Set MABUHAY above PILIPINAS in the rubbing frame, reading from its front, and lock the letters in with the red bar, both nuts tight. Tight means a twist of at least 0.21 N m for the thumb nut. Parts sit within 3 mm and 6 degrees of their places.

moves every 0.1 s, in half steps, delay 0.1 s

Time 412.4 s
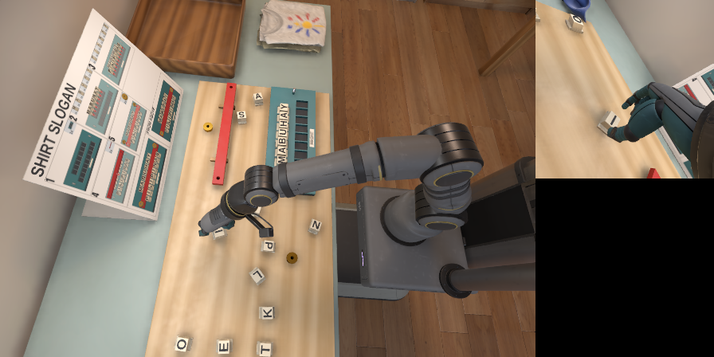C568 R478666283500600500405500470027t513512605i513566606m505537562e577594300

hold
hold
R500516502t500503500i500497500
R498530502t500505500i500495500
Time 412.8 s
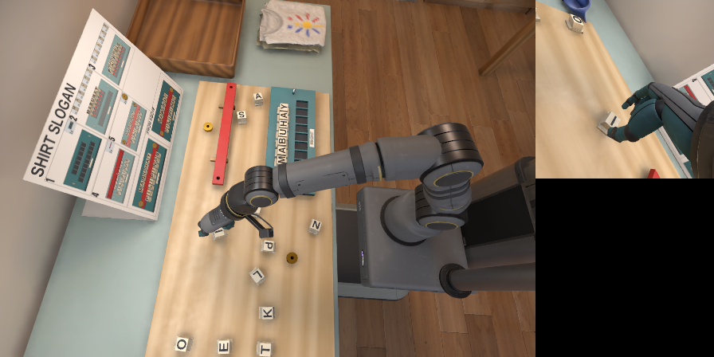C568 R478666283500600500405500470027t513512605i513566606m505537562e577595300

R498536502t500505500i500494500
R498526502t500505500i500494500
R500514502t500504500i500494500
Rt500504500i500494500
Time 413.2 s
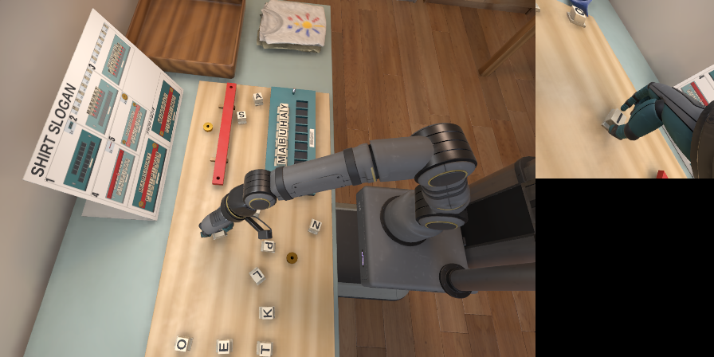C568 R478671283500600500405500470018t513518605i513560606m505537562e575596300

Rt500504500i500494500
Rt500504500i501494500
Rt500502500i500497500
Rt500504499i501495498m500500499
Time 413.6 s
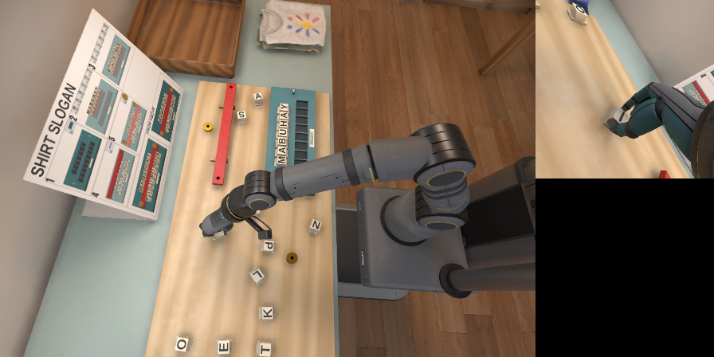C568 R478672283500600500405500470012t513521605i513555606m505537562e575596300

R500494500t500507498i501492497m500500497
R500486500
R500468500t501509498m500500497
R502454504m500500497
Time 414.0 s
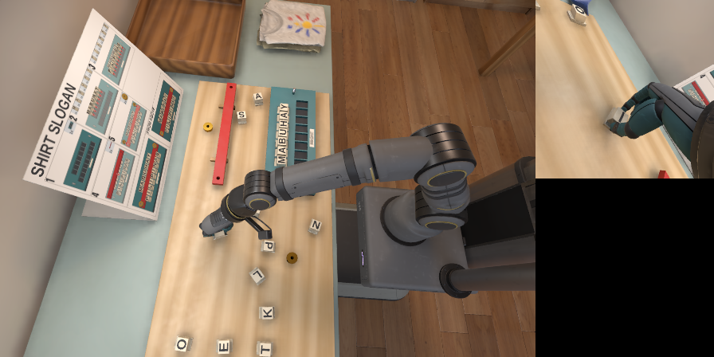C568 R478671283500600500405500470012t513521604i513553605m505537560e575596300

R516440518500502500500t501508499
R534434539500506500500m500500497
R565434565500510500500
R590440589500514500500
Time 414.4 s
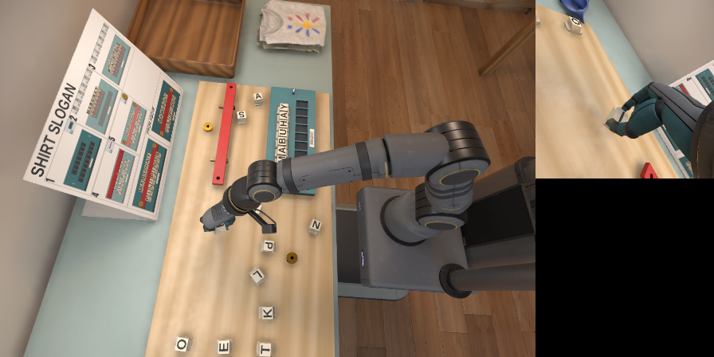C568 R482660287500600500404500472012t513521605i513554605m505537556e584591301

R614460606500518500500m500500498
R629482615500522498500
R635496610500524498500
R630502603500524498500
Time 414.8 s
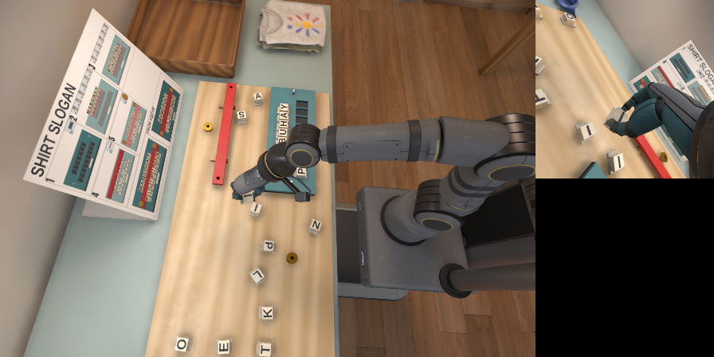C568 R499653303499600500402499481012t513521605i513554605m506537555e599586299

R621510592502524498500
R610518585502524498500
R592526572500522496500
R573530563500518496500
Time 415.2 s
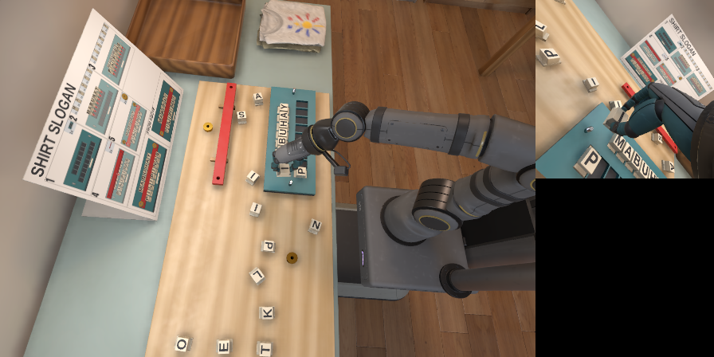C568 R523655322499600500400499498011t513521605i513554605m506537554e617585292

R551532545500514498500
R534530533
R518520518500506498500
hold
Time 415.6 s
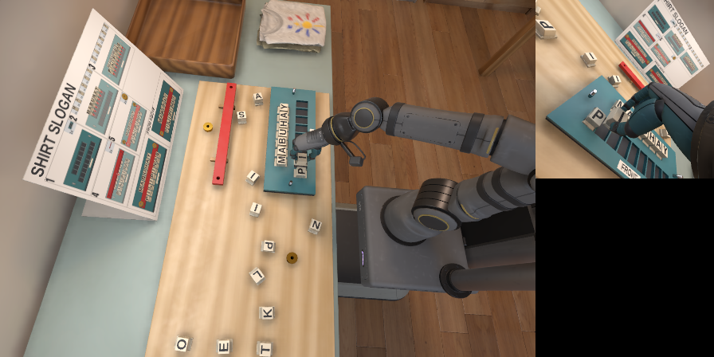C568 R531660330499600500400499506011t513521605i513554605m506537554e619585292

hold
R500500500502500500500
hold
hold
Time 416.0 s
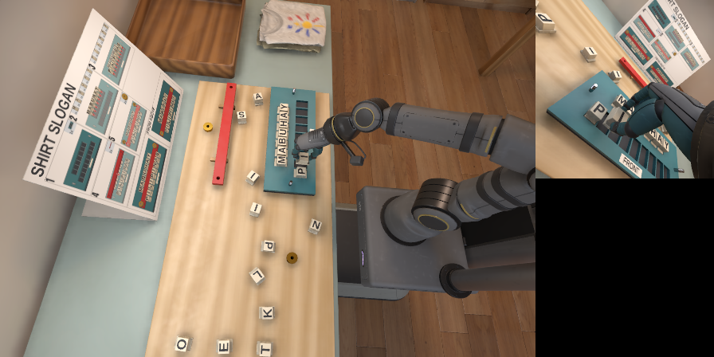C568 R532661331500600500400500507011t513521605i513554605m506537554e619585292

hold
R496504502498500496500
R494508503497502492500
R496512502
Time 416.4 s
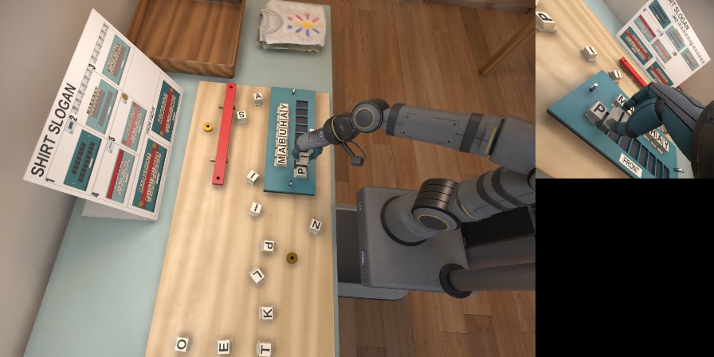C568 R532662331502600499400502507011t513521605i513554605m506537554e618585292

R498512502
R500512500
R498514500
R498514500
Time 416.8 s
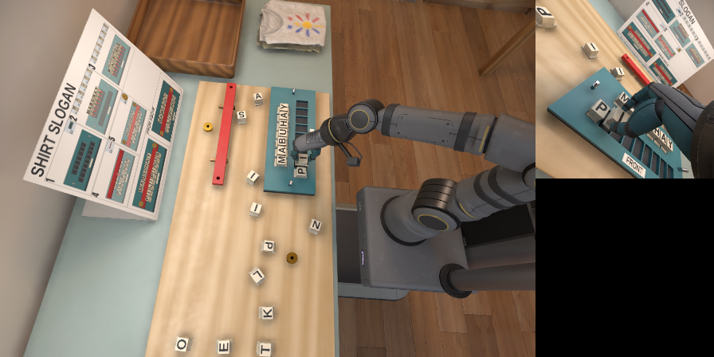C568 R532664331503600499400504508011t513521605i513554605m506537554e617585293

R498514502
R500514502
R500514500
R500514500
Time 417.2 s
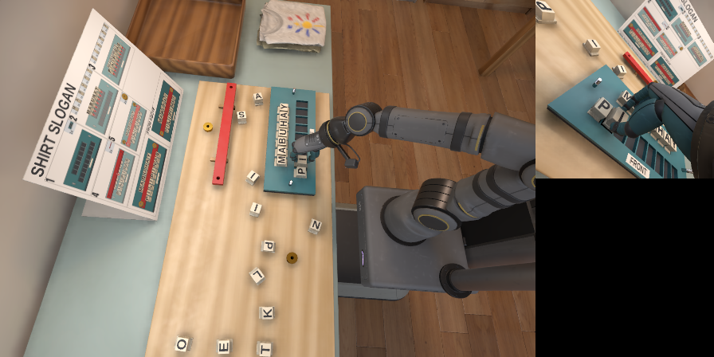C568 R532667331503600499400503508011t513521605i513554605m506537554e615585294

R498512500
R498512500
hold
hold
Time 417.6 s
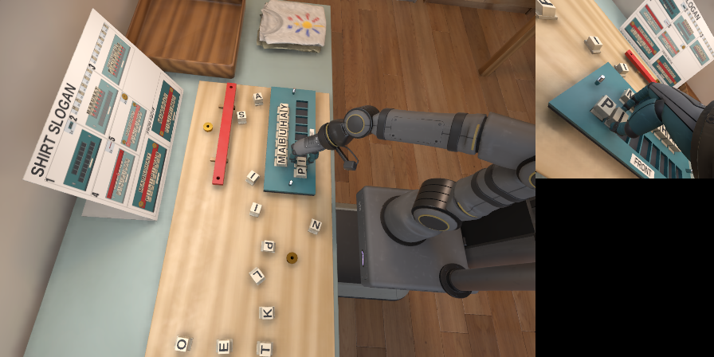C568 R532669331503600499400504508011t513521605i513554605m506537554e615585294

hold
Rt501506499i500496499
R500502502t500501500i500499500
Rt500499500i500501500
Rt500498500i500501500
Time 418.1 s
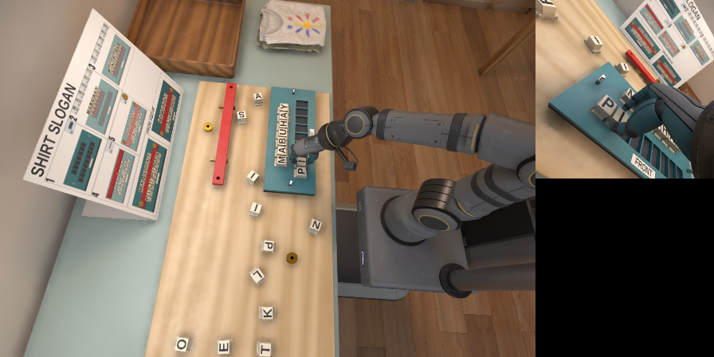C568 R532669331503600499400503508012t513521605i513554605m506537554e615585294

R498498500t500498500i500502500
R498492500t500497500i500503500
R498476500t500494500i500508500m500500502
R496462500t500493500i500510500m500500505
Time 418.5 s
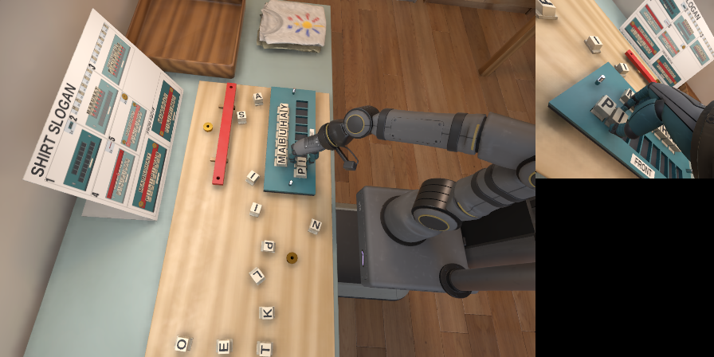C568 R532668331503600499400503508016t513518605i513557605m506537554e615585294

R478448498m500500505
R453442495i500504500m500500505
R420446483t500499500m500500504
R394458465
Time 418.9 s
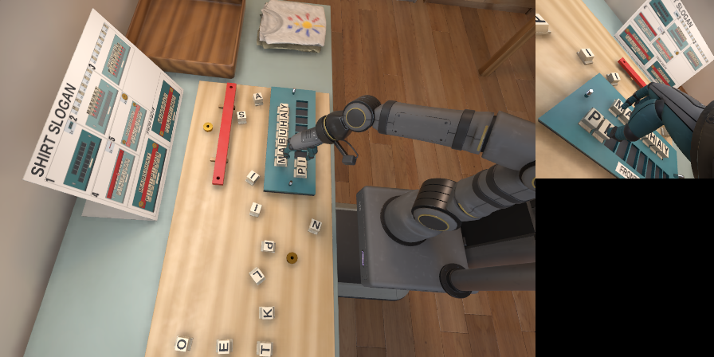C568 R525658330504600499400504508027t513512605i513566605m506537561e614585294

R374476435500502502500
R371490405500502504500
R390508375
R420520354500502504500
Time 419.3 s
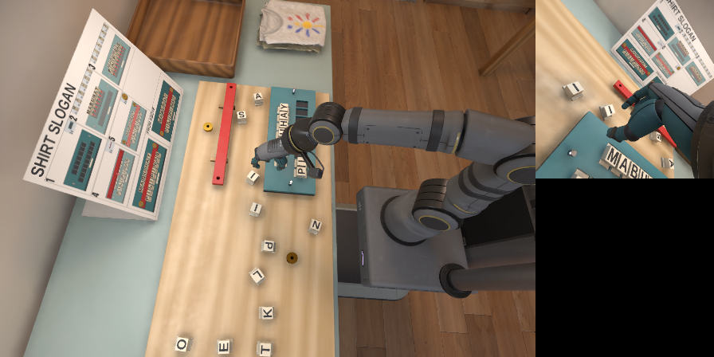C568 R504655315503600500400503509027t513512605i513566605m506537562e602585298

R461528341500502504500
R497530339501502506500
R529530356
R548530382
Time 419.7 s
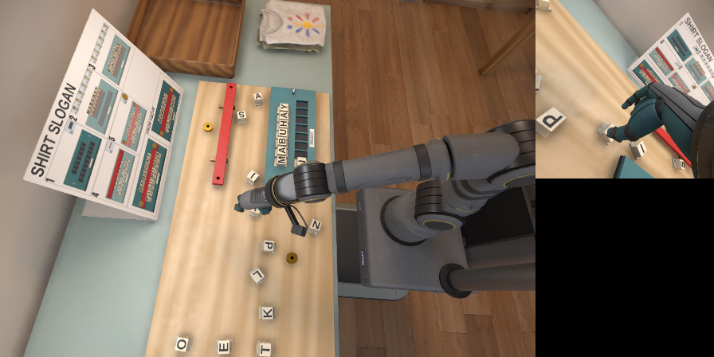C568 R501661287501600500400501510027t513512605i513566605m506537562e600586296

R551530418
R544528445
R527520473
hold
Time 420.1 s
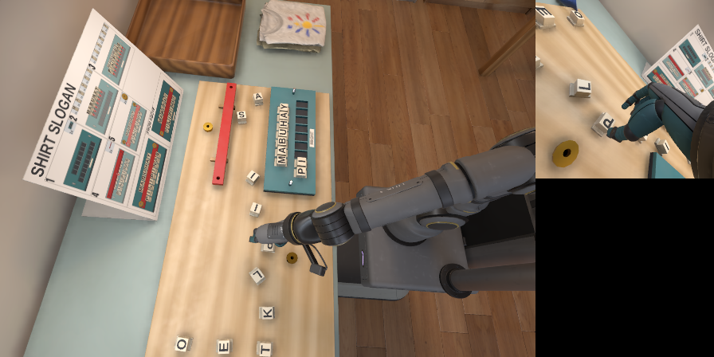C568 R509665275500600500401500510027t513512605i513566605m506537562e604585294

hold
hold
R498516502500502500500t500504500i500497500
R496530502t500506500i500495500
R496536500t500506500i500495500
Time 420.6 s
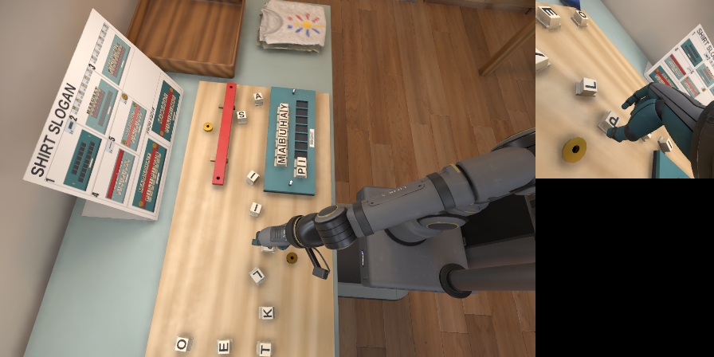C568 R510667274500600500401500511025t513513605i513564605m506537562e603585294

R498526500t500506499i500495500
R500514500t500506499i500495500
Rt500505500i500495500
Ri500495500
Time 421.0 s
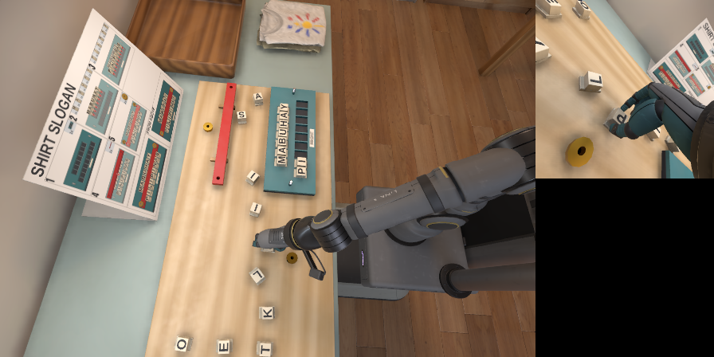C568 R509672274500600500401500511014t513521604i513558605m506537562e601586294

Rt500504500i500495500
Rt500501499i500498499
Rt500505498i501495498m500500499
R500494502t500507498i501493498m500500497
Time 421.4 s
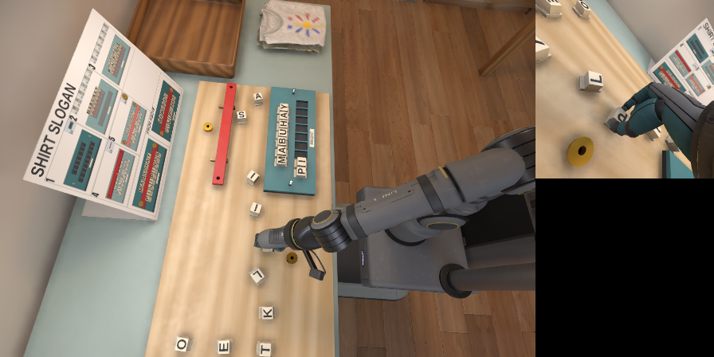C568 R509672274500600500401500511012t513522605i513556605m506537562e601586294

R500486502i501494499
R498468502m500500497
R500454502500502500500m500500497
R503442510500512500500
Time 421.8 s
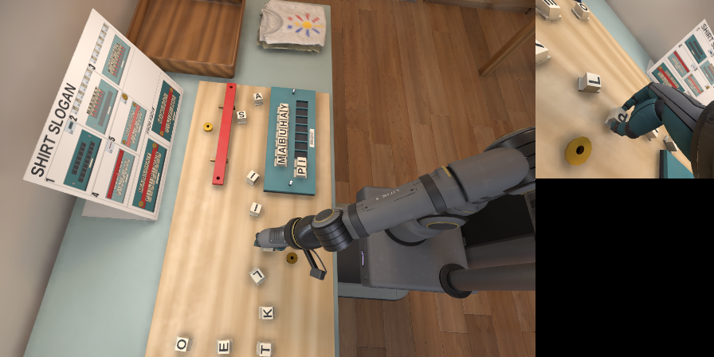C568 R509668274500600500401500511011t513523604i513555605m506537559e603585294

R507436523500524500500
R512434541500546500500t501506499m500500497
R518438558500564500500
R524456576500586500500
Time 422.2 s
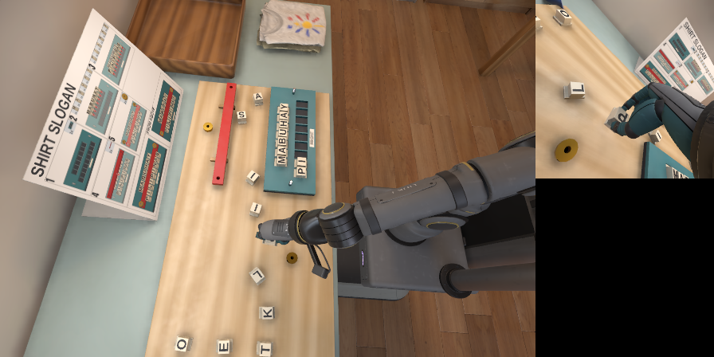C568 R511657279500600500404500529011t513523604i513555605m506537556e609585293

R528478588500600500500
R530494595500608500500
R533500597502610500500
R533500599502612498500
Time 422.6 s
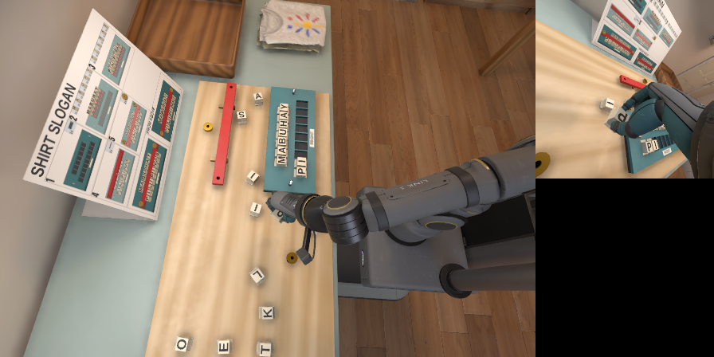C568 R516653294500600499438501578011t513523604i513555605m506537554e607585293

R533502599502612498500
R531502599502612498500
R533502599502612500500
R533502597502612500500
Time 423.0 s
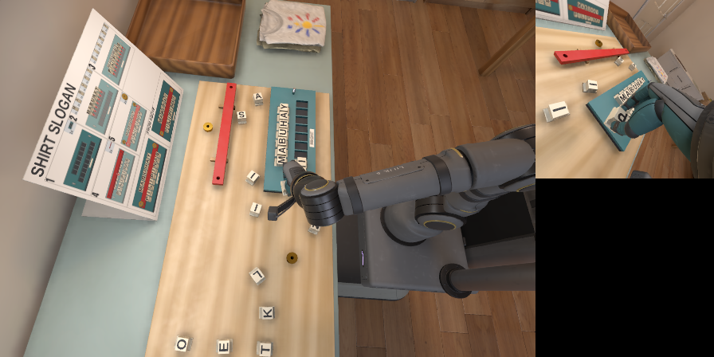C568 R521653312500600499502501600011t513523604i513555605m506537554e597586297

R533502597502612498500
R533502597500610498500
R533502597500610498500e443528550
R533510597500610500500e448532556
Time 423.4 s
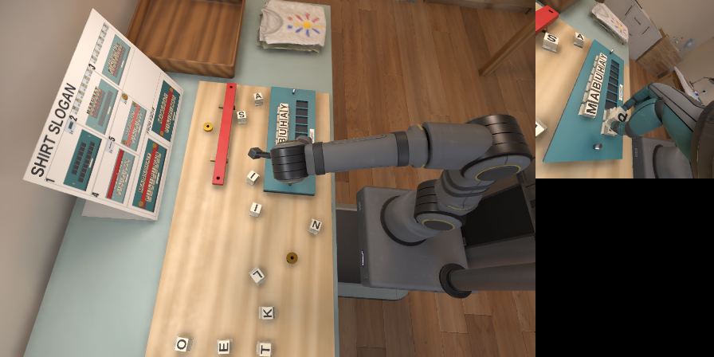C568 R526653327500600500559501581011t513523604i513555605m506537554e589589301

R532520595500608498500e450536562
R530528587500598498500
R524530574500584498500
R518530556502564500500
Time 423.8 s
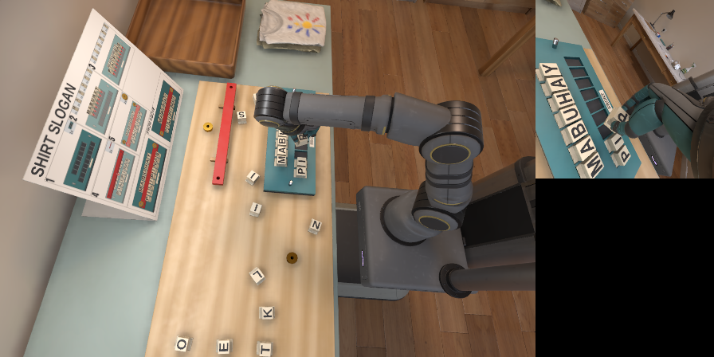C568 R532657346500600499598500519011t513523604i513555605m506537554e578596313

R512528539502544500500
R508520521502524500500
hold
hold
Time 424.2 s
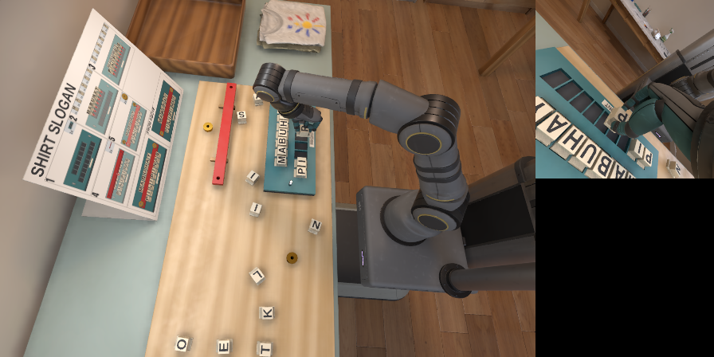C568 R534661352500600500600500494011t513523604i513555605m506537554e576599317

hold
R498500500
R498504502496500500500
R498508502
R498510502496502500500
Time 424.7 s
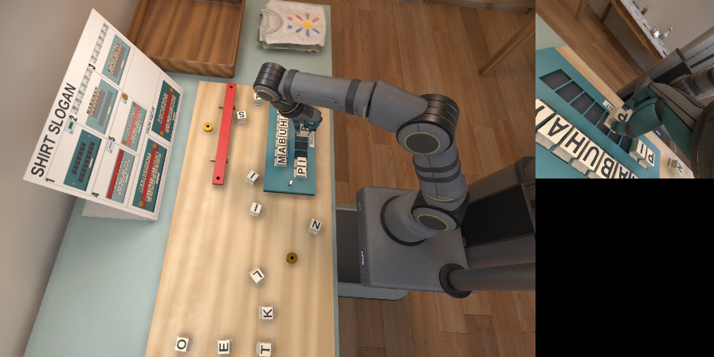C568 R534662353500600499600500493011t513523604i513555605m506537554e576599318

R498512500
R498514500
R500514500
R500512500
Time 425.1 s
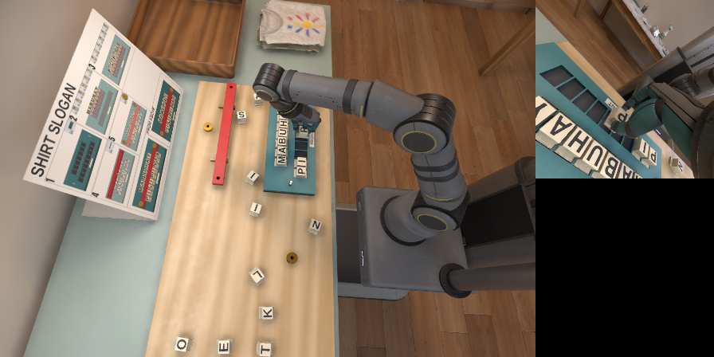C568 R534664353500600498600500492011t513523604i513555605m506537554e575600318

R500512500
R500514500
R500514500
R500514500
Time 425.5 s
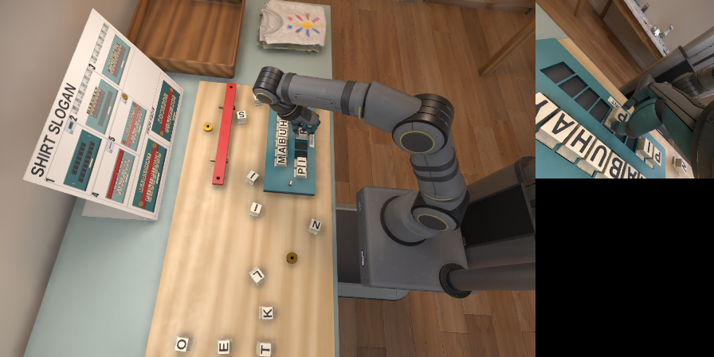C568 R534667353500600498600500492011t513523604i513555605m506537554e575600318

R500512500
R500510500
hold
hold
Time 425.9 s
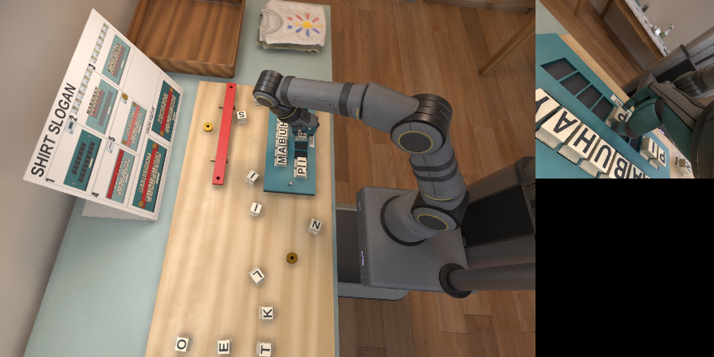C568 R534669353500600498600500492011t513523604i513555605m506537554e574601318

hold
R500502500t501504499i500495499
Rt500501500i500498500
Rt500499500i500501500
Rt500499500i500502500
R498498500t500498500i500502500
R500490500t500498500i500503500
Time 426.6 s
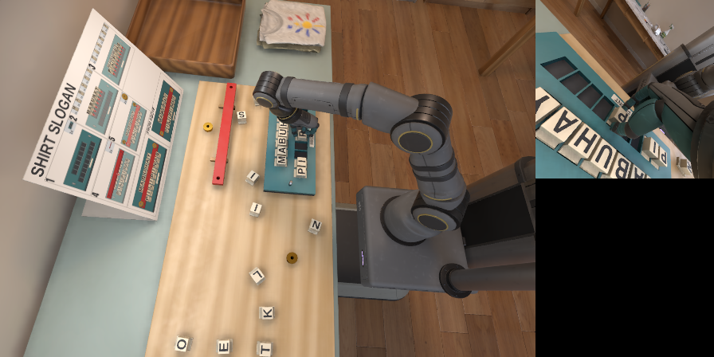C568 R534669353500600498600500492013t513521604i513557606m506537554e574601318

R500476500t500494500i500506500m500500501
R500462498t500492500i500508500m500499504
R500448484500492500500m500500505
R500440464500484500500m500500505
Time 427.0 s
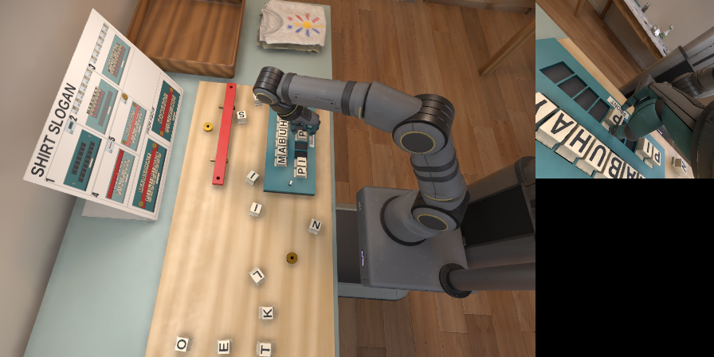C568 R534663352500600498600500493024t513514604i513565606m506536558e576599317

R503444435500472498500m500500504
R504456411500462500500
R510474390500448500500
R513488378500440500500m500500501
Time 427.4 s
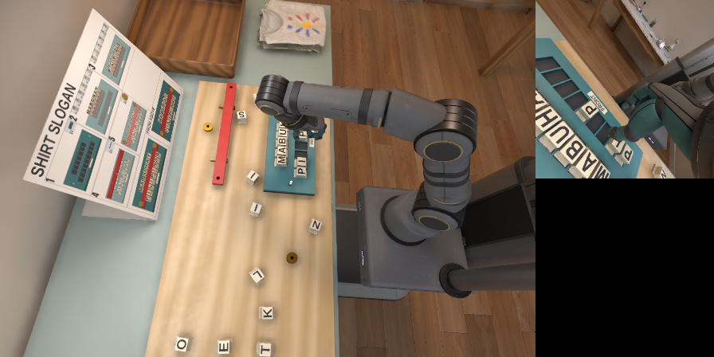C568 R535655338500600498599500515026t513513604i513566606m506536561e583593308

R515496376500434500500
R515502380500434500500
R514510386500434500500
R512520392500434500500
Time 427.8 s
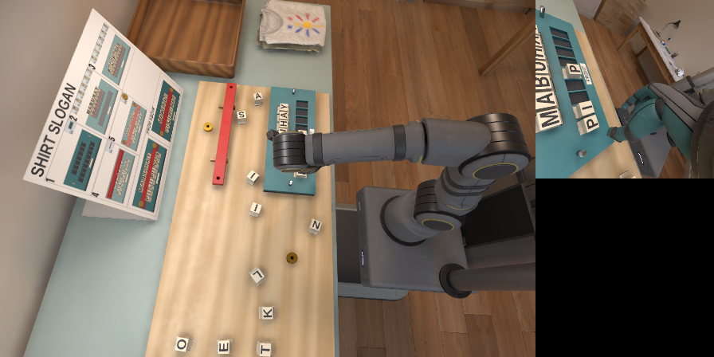C568 R538655316500600499584500554026t513513604i513566606m506536562e593587299

R509528396500434500500
R505530399500434500500
R502530407500440500500
R501528419498450500500
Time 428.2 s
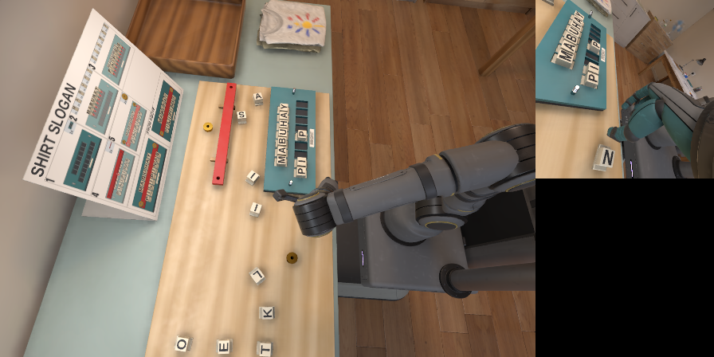C568 R540661297500600500556500583026t513513604i513566606m506536562e598586294

R500528440498462500500
R499528458498474500500
R500520478498484500500
hold
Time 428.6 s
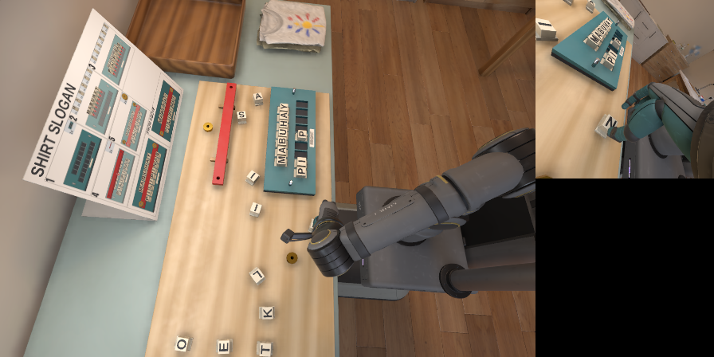C568 R540665288500600500539500592026t513513604i513566606m506536562e597586293

hold
hold
R498516502t500503500i500497500
R498530502t500505500i500494500
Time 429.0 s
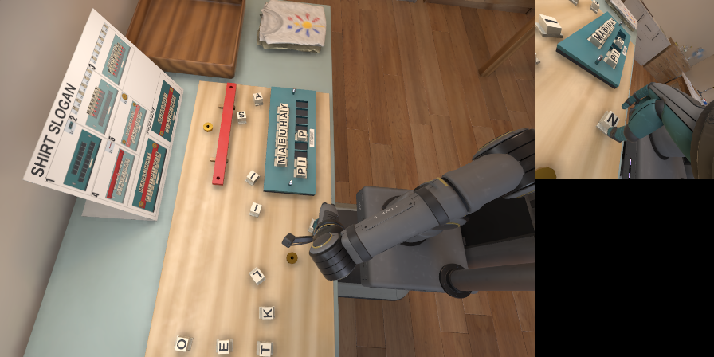C568 R540666288500600499538501593025t513513604i513566606m506536562e597586293

R498536502
R500526502t500505500i500494500
R500514502t500504500i500494500
Rt500504500i500494500
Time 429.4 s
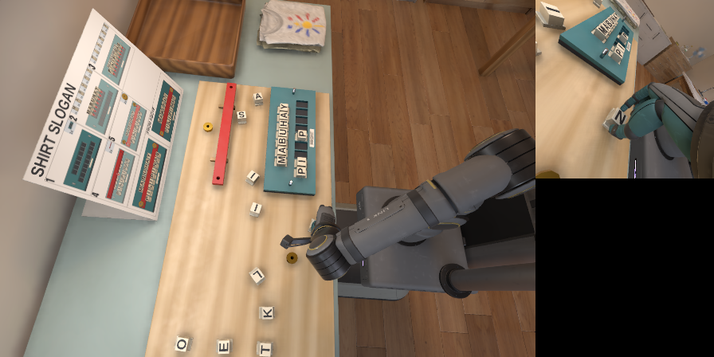C568 R540671288500600499538500593017t513518604i513559606m506536562e595587293

Rt500504500i500494500
R500500500t499504500i500494500
Rt500501500i500497499
Rt500505499i501494498m500500499
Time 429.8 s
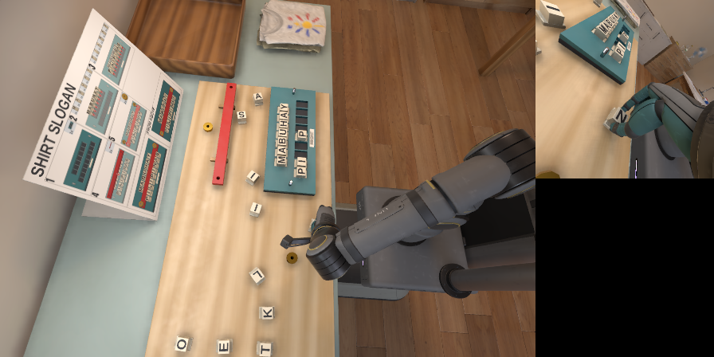C568 R540672288500600499538501593012t513520605i513554606m506536562e595587293

R498494502t501507498i501493497m500500497
R498486502t501509498i501492498
R498470502m500500497
R498454504m500500497
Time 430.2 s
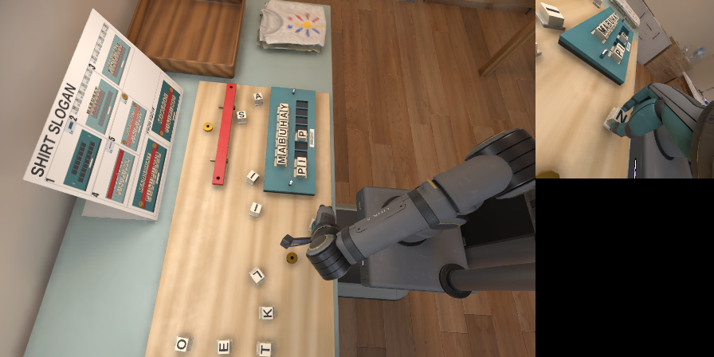C568 R540669288500600499538501593011t513521604i513553605m506537559e596587293

R489442525500490500500
R474436555500478500500
R452434598500458500500m500500497
R438438631500442500500
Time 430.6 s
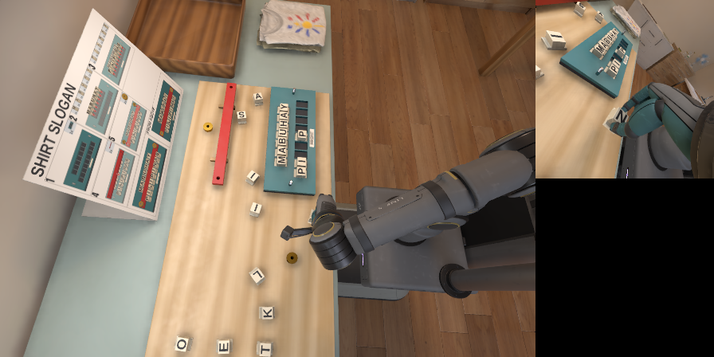C568 R536659296500600499526501596011t513521604i513553605m506537557e602586293

R427458661502422502500
R425478677502408502500
R435494676502400502500
R451500662500398502500
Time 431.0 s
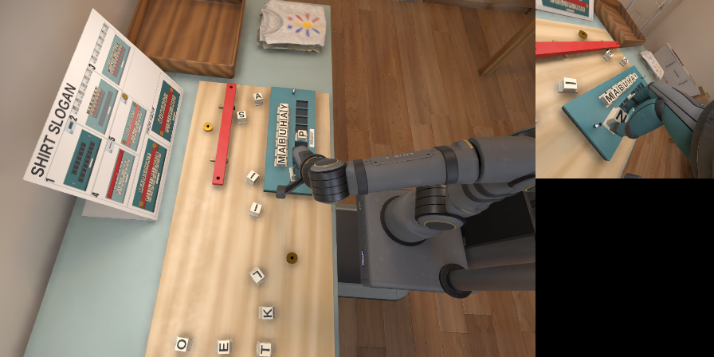C568 R523653325501600498475502597011t513521604i513553605m506537555e607585295

R473500638500406502500
R488500616502414504500
R505502598502420504500
R521510586500426504500
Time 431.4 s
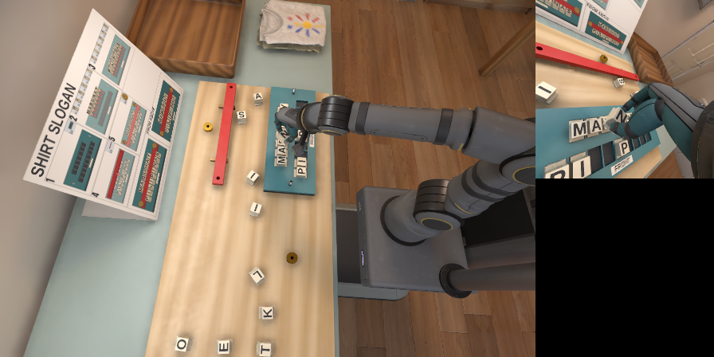C568 R519653345502600499432502573011t513521604i513553606m506537555e607585297

R533516579500428504500
R546520573500430504500
R558524570502428502500
R563526560502436502500
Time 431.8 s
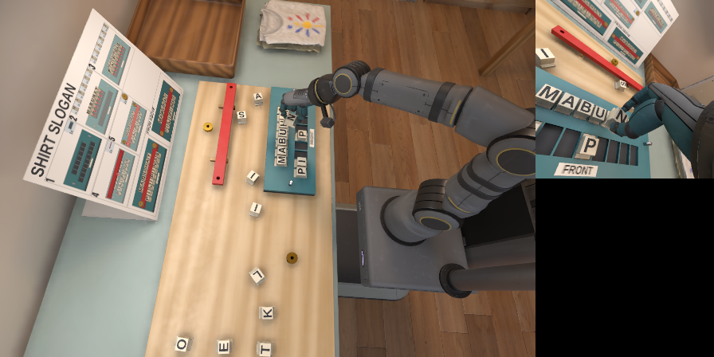C568 R527657361501600499405501532011t513521604i513553606m506537555e604586303

R555528542502448504500
R539522526500466502500
R519514512
hold
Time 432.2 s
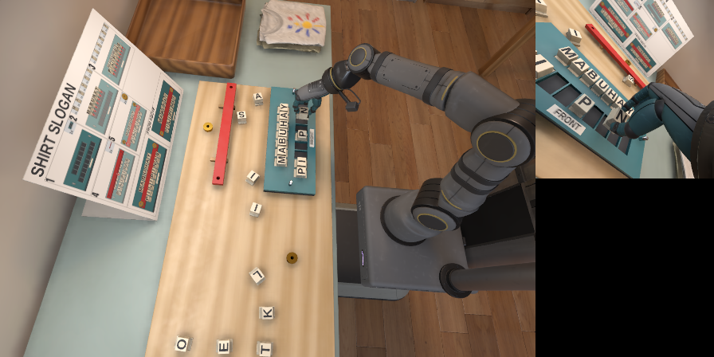C568 R534661367500600500400500508011t513521604i513553606m506537555e601586306

hold
R500500500500500500500
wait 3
R498502500
R496506500
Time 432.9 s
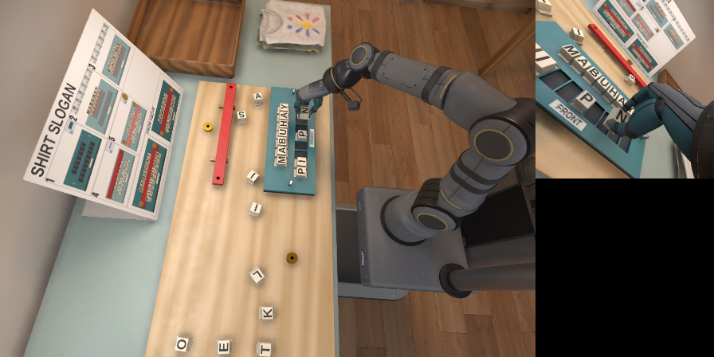C568 R535661367500600500400500507011t513521604i513553606m506537555e601587307

R496510500500498498500
R498512500
R500512500
R500512500
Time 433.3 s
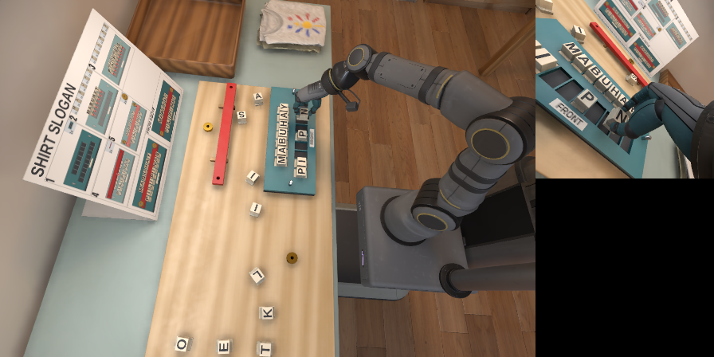C568 R535663367501600500400501506011t513521604i513553606m506537555e600587308

R498514500
R498514500
R500514500
R500514500
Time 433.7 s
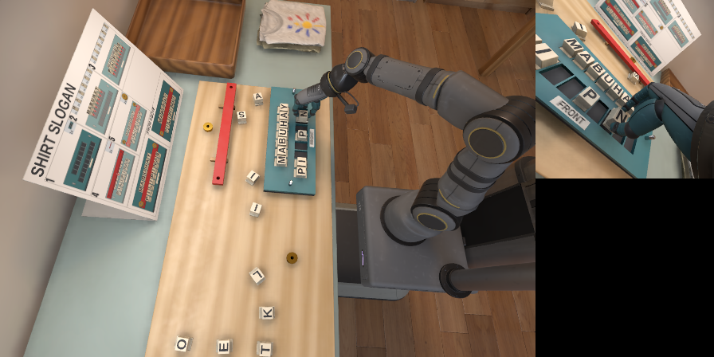C568 R534666367501600500400501506011t513521604i513553606m506537555e599587308

R500514500
R498514500
R498512500
R498510500
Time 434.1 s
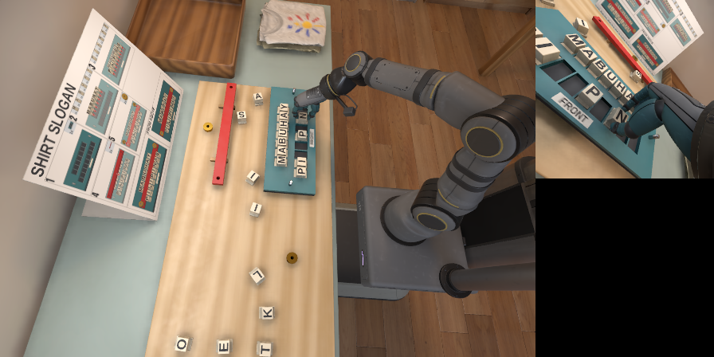C568 R534668367501600500400501506011t513521604i513553606m506537555e598587309

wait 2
R500500500
hold
Rt500507498i501493498m500501500
Rt500503499i500497499
R500502500t500499500i500501500m500499500
Rt500499500m500499500
